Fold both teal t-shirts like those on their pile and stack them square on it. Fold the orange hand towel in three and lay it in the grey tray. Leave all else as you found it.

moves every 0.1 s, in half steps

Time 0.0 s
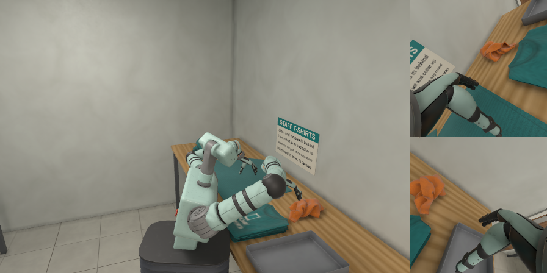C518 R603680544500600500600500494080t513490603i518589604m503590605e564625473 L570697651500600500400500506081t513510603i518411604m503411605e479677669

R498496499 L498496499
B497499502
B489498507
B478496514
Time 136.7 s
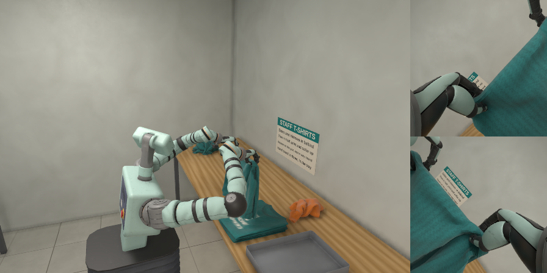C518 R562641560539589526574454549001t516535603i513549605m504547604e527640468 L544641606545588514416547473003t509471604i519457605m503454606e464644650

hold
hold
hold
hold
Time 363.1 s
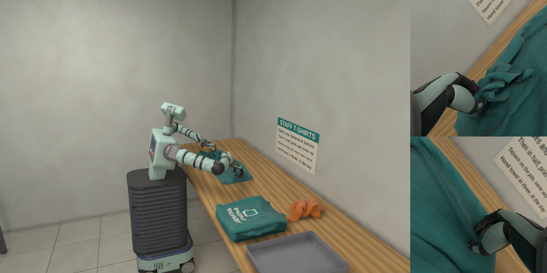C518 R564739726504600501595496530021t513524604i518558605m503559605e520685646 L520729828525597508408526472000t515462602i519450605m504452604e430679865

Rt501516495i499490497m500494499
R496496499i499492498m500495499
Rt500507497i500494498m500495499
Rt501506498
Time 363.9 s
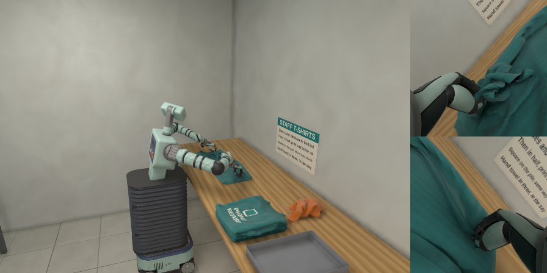C518 R563739726504600501595496530000t514538601i517550604m503549604e520685646 L520729828525597508408526472000t515462602i519450605m504452604e430679865

R496496499t501510496m500497499
hold
R498498499i499490496m501497499
R498498499t500511495i499489496
hold
Rm500497499
R498498499
hold
hold
hold
Rt501511495
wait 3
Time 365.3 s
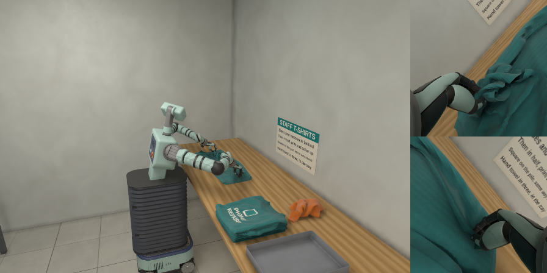C518 R563739726503600501595496530000t514539601i518550605m504548604e520685646 L520729828525597508408526472000t515462602i519450605m504452604e430679865

R498492499
R499484498499500498500
R503478497
R507474496501500498500i499489496
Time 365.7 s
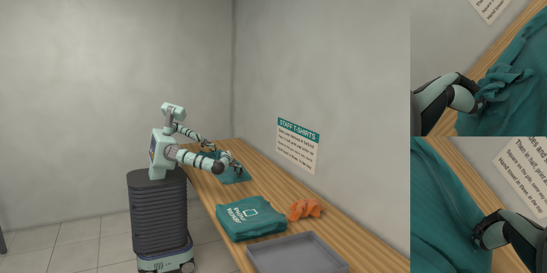C518 R564736725505600501595495530000t514539601i518550605m504547603e520684646 L520729828525597508408526472000t515462602i519450605m504452604e430679865

R510474497m500498499
R513474496501500498500
R515476496t501511495
R515480496499500498500
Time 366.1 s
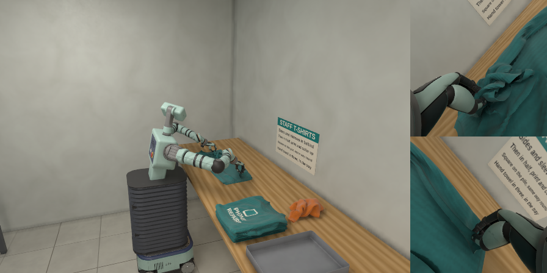C518 R567731725506600502595494530000t514539601i518550605m504547603e520682645 L520729828525597508408526472000t515462602i519450605m504452604e430679865

R514486498i499488496
R510490497
R504494499m500498499
Rt501512495m500497499
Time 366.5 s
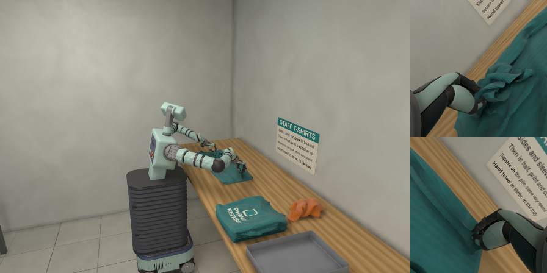C518 R569730725506600502595493530000t514539602i519549605m504546603e520681646 L520729828525597508408526472000t515462602i519450605m504452604e430679865

hold
hold
Ri498488495
R499496498t501512494
hold
R498496499i499487495
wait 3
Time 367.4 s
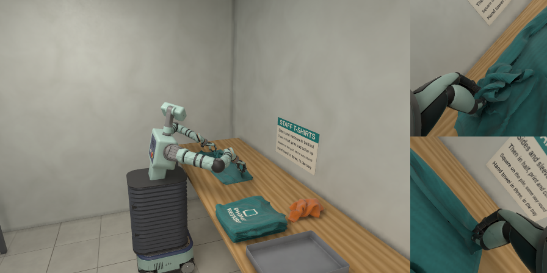C518 R569730725506600502595493530000t513539602i517549605m503546603e520681646 L520729828525597508408526472000t515462602i519450605m504452604e430679865

R503494497 L502486501
R512490497501500498500 L505474505498500501500
R520484497 L513464509499500502500
R524482496 L518456512499500504500
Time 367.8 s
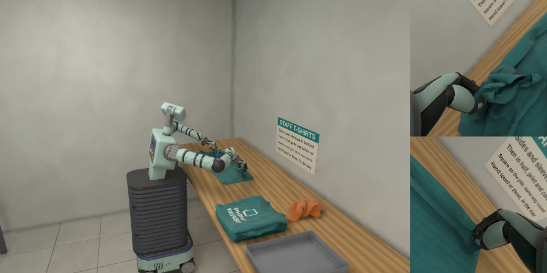C518 R572728724507600502595492530000t513539602i517549605m503546603e520680646 L521725830524597507407525471000t515462602i519450605m504452604e430677865

R528484494500502500500 L521454515499500504500
R530486496 L525454514499500504500
R531488498 L527456515497500505500
R529492498 L530458517497500505500
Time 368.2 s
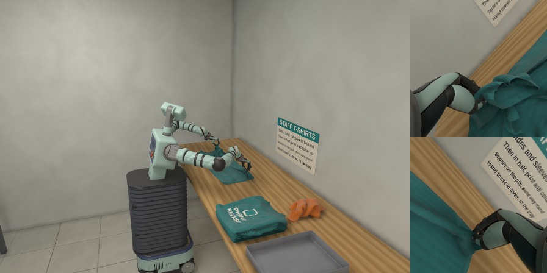C518 R579726724507600502595493529000t513539602i517549605m503546603e521680648 L527716833520598505406520471000t515462602i519450605m504452604e433672865

R529494498 L532462518499500504500
R529494498500500500500 L534464518499500504500e529488492
R529494498 L536468517499500504500
R531496500500500500500 L538472518499500504500
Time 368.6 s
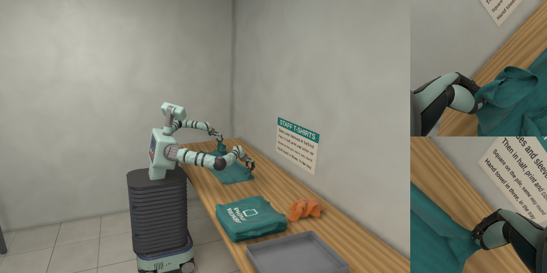C518 R586725724506600502595493529000t513539602i517549605m503546603e523680651 L535708837516599504406516471000t515462602i519450605m504452604e439670863

R534500501501500502500 L542478517499500504500
R534502503 L544482517499500504500
R537508504498500501500 L545486519499500504500
R532512504498500501500 L538490517
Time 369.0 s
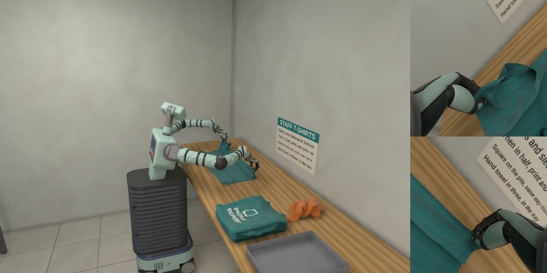C518 R594727725504600501595495529000t513539602i517549605m503546603e525681657 L545705842511599503405511471000t515462602i519451605m504452604e448670860

R506506498501500498500e502502508 L503498503
R479496491504500491500 L464504491503498495500
R466490489503500489500 L446504486502500493500
R466492489504500491500 L446508484502500493500
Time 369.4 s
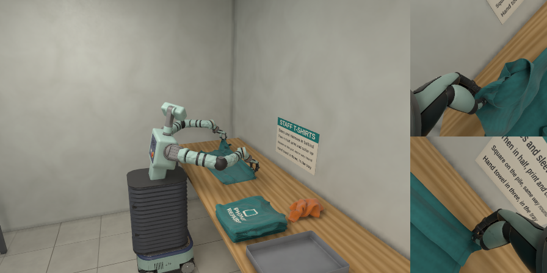C518 R593727724509600503595490529000t513539602i517549605m503546603e524681654 L541706841513599504405514471000t515462602i519451605m504452604e443670862

R470498490504500491500 L453514486502500493500
R475502492502500491500 L457520487501500496500
R477504492502500493500 L457526487501500496500
R476506494502500493500 L459528486500500494500
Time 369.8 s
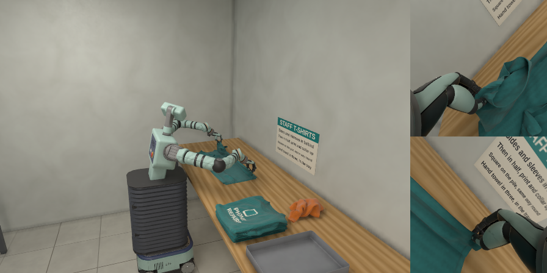C518 R587728722516599505594483529000t513539602i517549605m503546603e521682648 L531711838518598506406519471000t515462602i519450605m504452604e435670864

R478508494502500493500 L461532488501500496500
R479508493502500493500 L464536489503500495500
R480512495500500494500 L468538490501500496500
R482514495501500496500 L473540491501500496500
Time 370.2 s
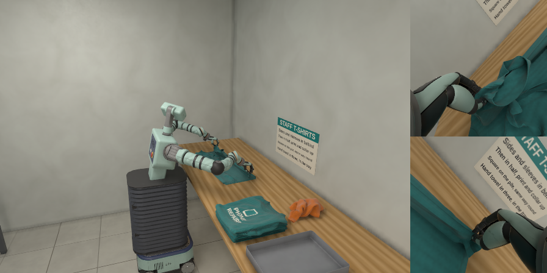C518 R583730721521597506593478529000t513539602i517549605m503546603e519685644 L524719836522597507407523471000t515462602i519450605m504452604e429672865

R484516494501500498500 L475542490
R486516495501500498500 L479542491501500498500
R491514496501500498500 L484532496
R493508498 L491520498
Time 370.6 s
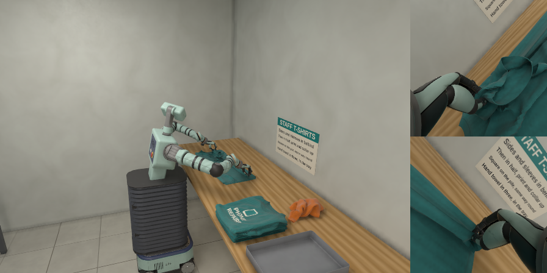C518 R581734720523597507593475528000t513539602i517549605m503546603e517687642 L519729834525597507408526471000t515462602i519450605m504452604e426677866

R495502497 L495508497
hold
L498498499
hold
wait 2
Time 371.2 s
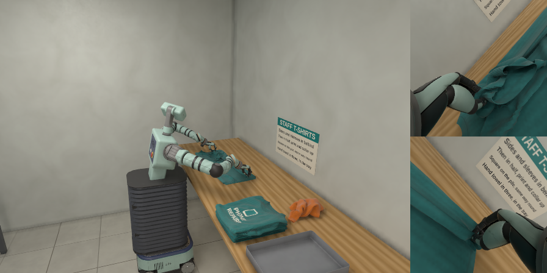C518 R580735720523597507593476528000t513539602i517549605m503546603e517688642 L519730834524597507408525471000t515462602i519450605m504452604e426678866

L498496499499500498500
hold
hold
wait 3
R498500499 L496500495501500502500e506496500
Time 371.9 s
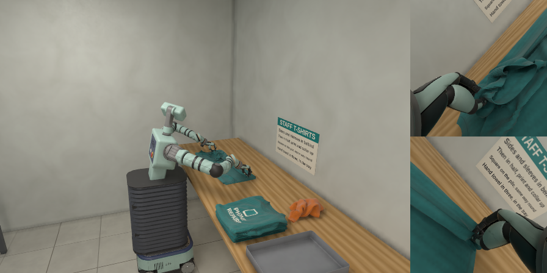C518 R580735720523597508593476528000t513539602i517549605m503546603e517688642 L519730834525597507408526471000t515462602i519450605m504452604e426678866

R496500499499500502500 L495504491
R496502499497500505500 L492506486499500504500
R496504501498500507500 L491508482498500507500
L491508484
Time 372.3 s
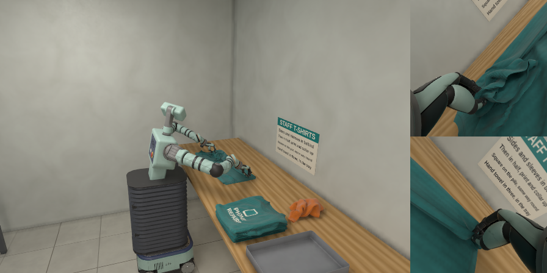C518 R580736720520598506593479529000t513539602i517549605m503546603e518687643 L518732831522597506407523471000t515462602i519450605m504452604e427678865

R498500499499500502500 L493504490499500502500
Rt501507497i500490497m500499500 L496500495t500492497i498509497m500503499
Rt500496501i500497499m500503501 Lt499503500i499502499m500499500
Rt500488503i500503500m500506502 Lt498511502i499498500m499496501
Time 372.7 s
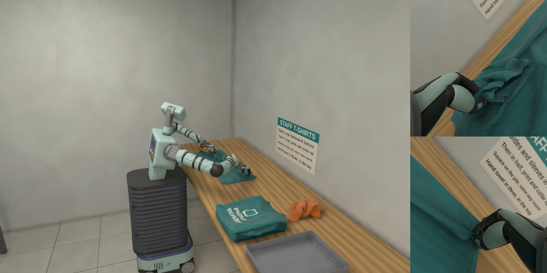C518 R579737720519598505594480529000t513539602i518549605m503546604e518687643 L517733830521598506407521471000t514463602i518450605m504452604e428679865

Rt499487503m500507502 Lt498512502i500497500m499495501
Rt500488502i500505500m500505501 Lt499511502i500496501
Rt500495500i500502500m500502500 Lt500504501
Li500499500
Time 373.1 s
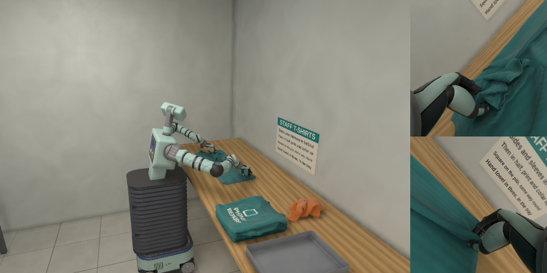C518 R579737720519598506594480529014t513526605i518553605m503553605e518687643 L517733830521598506407521471015t513475604i518447605m503447605e428679865

Rt500499500i500502501m500502500 Lt500502500i500497500m500498500
Rt500497500i500503500m500503500 Lt500503500m500497500
Rm500503500
hold
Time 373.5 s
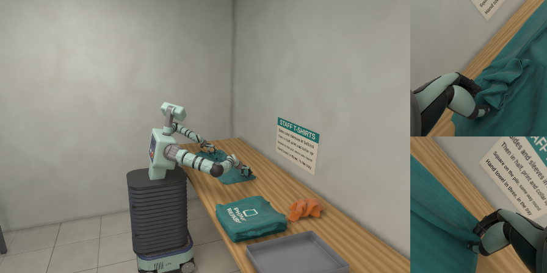C518 R579737720519598506594480529020t513523604i518556605m503556605e518687643 L517733830521598506407521471021t513478605i518444605m503444605e428679865

Rt500498500i500502500m500502500 Lt500502500i500498500m500498500
Rt500496500i500504500m500504500 Lt500504500i500496500m500496500
hold
hold
Lt500501500
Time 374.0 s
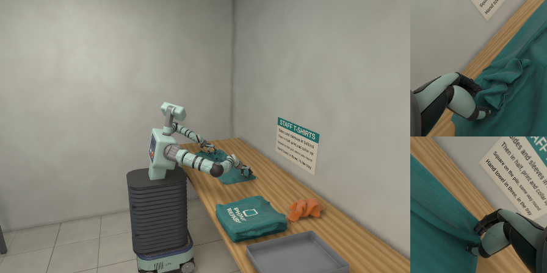C518 R579737720519598506594480529028t513519604i518559605m503560605e518687643 L517733830521598506407521471028t512481605i518440606m503440605e428679865

hold
Ri500501500 L498496499t500501500i500499500m500499500
R495498497500500506500 L493496496499500504500
R491498496497500511500t500499500m500501500 L488496495498500509500t500502500i500498500m500498500
R479496493494500516500 L479496491497500513500t500502500
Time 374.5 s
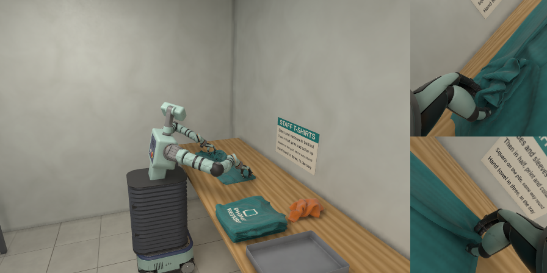C518 R578737720513599504595487529029t512519604i518560605m503560605e518686643 L515733829516599505406517471031t512482605i518439606m503439605e428678865

R469496492493500521500e504478501 L470498488496500516500
R463498487495500518500e501478496 L467496486495500514500
R459496486497500511500t500499500i500501500m500501500 L467494486495500514500
R459490486498500507500 L467490484497500511500
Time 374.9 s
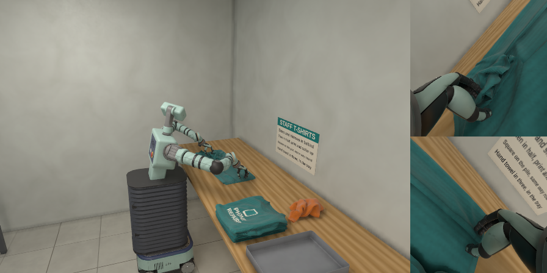C518 R569737717502600500596498529030t512518604i518561605m503561605e518682641 L508733826506600502405506470033t512483604i518438606m503438605e427675866

R461484486t500498500i500502500m500502500 L467484486498500509500t500501500i500499500m501499500
R470472488i500502500 L472476487498500507500
R476462488501500502500t500497500i500502500m500502500 L478470487497500505500t500502500i500498500m500498500
R482458486 L487468489m500499500
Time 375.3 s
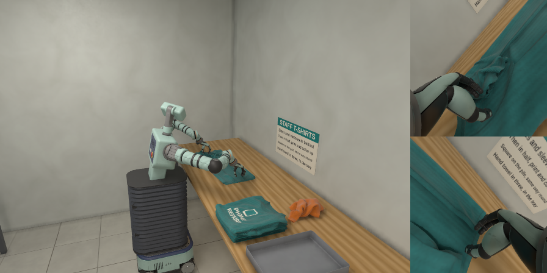C518 R563730714501600500596499529034t512516604i518563605m503563605e516678637 L502728823501600500405501470035t512484604i518437606m504437605e425670866

R483458484i500502500m500502500 L492466492501500502500m500499500
R484460480 L495466491
R485460477t501498500 L495468491t501501500i500499500m500499500
R489460474i500501500 L496468493
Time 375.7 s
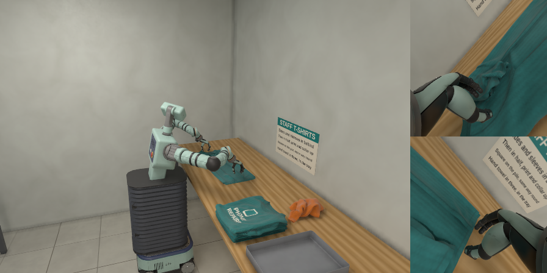C518 R560722709501600500596499529038t513514604i518565605m503565605e513672632 L502721822501600500405501470037t512485604i518436606m504436605e424667866

R492462471m500501500 L498466494t500501500m500499500
R494464471 L500468492t500501500
R496466470 L500470492t500501500m500499500
R497472476 L498476494
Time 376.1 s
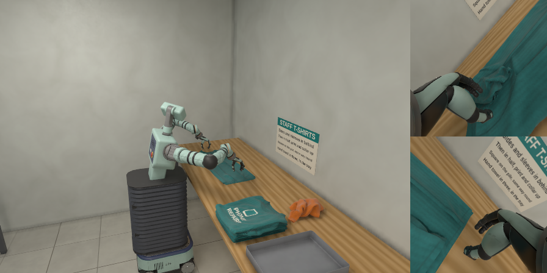C518 R559715703501600500596499529039t513513604i518565605m503566605e508666627 L502715820501600500405501470039t513486604i518435606m504435605e425664865

R498482484 L499484496
L499492498
R499496498
L498496501
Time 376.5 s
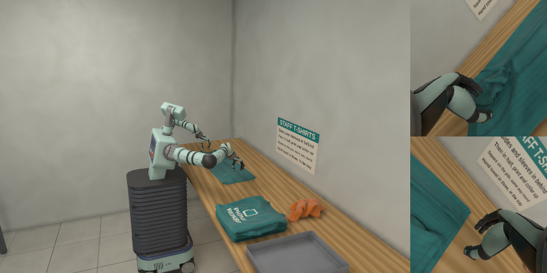C518 R559714702500600500596500529039t513513604i518565605m503566605e507665626 L502714820501600500405501470039t513486604i518435606m504435605e425663865

hold
B500499500
B500491500
B500478500
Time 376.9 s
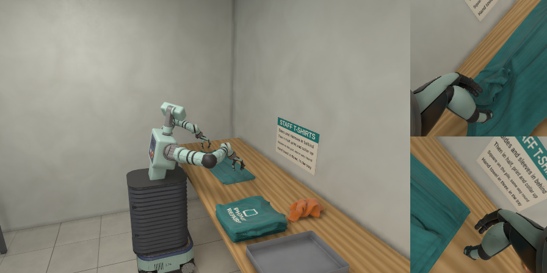C518 R560713701501600500596500529039t513513604i518565605m503566605e507665624 L502714820501600500405501470039t513486604i518435606m504435605e426663864

B500464500
B500452499
B500446499
B501447500
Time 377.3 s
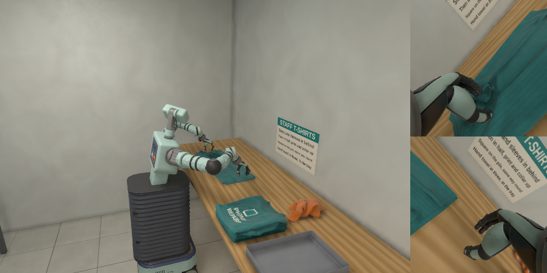C518 R567714678500600501596500529039t513513604i518565605m503566605e512665605 L510713796501600501404501470039t513486604i518435606m504435605e432663845

B501453500
B500462499
B500476499
hold
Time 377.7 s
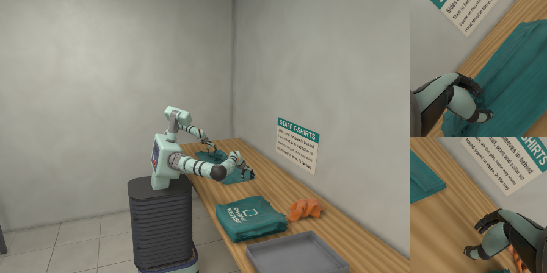C518 R571714664500600501596499529039t513513604i518565605m503566605e518665590 L514713782500600501404501470039t513486604i518435606m504435605e437663829

hold
hold
hold
hold
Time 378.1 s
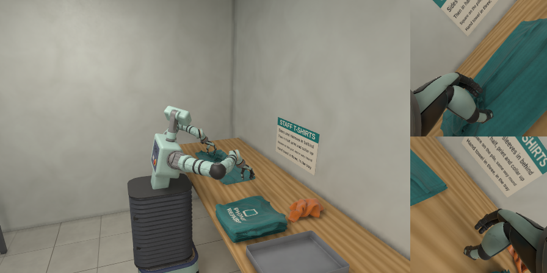C518 R571713666500600500596500529039t513513604i518565605m503566605e518665590 L514714784501600500404501470039t513486604i518435606m504435605e437663829

hold
hold
hold
R491496507500496500500 L510498493500504500500
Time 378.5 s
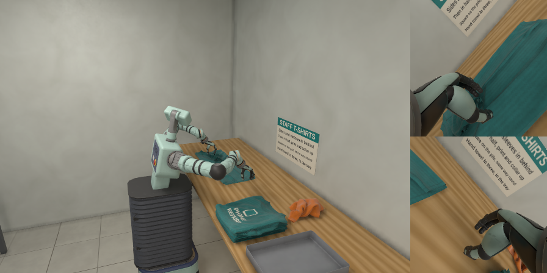C518 R571714665500600500596500529039t513513604i518565605m503566605e518665589 L514713783501600500404501471039t513486604i518435606m504435605e437663829

R485496513500490500500i500501500 L528498480500508500500t500501500i500499500
R478498517500484500500 L545498467500514500500
R473498522500480500500t500499500m500501500 L557496457502518501500m500499500
R472498524500478500500 L560496454502520501500
